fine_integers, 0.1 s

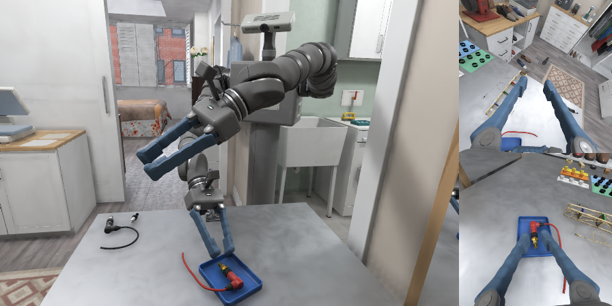R 742 133 56, 52 65 -56, 85 -47 23, 26. L 884 62 309, 65 -55 -52, -55 -81 17, 38. Camera 1204 357 456, -87 -40 -29, -42 91 3
74190,13270,5627,-21177,-14259,-12892,2608,88361,6247,30898,23416,-6010,12233,3788

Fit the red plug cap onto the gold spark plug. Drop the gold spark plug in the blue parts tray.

72641,12032,9718,-21159,-14266,-12872,2608,88374,6277,30873,23421,-6008,12233,3788
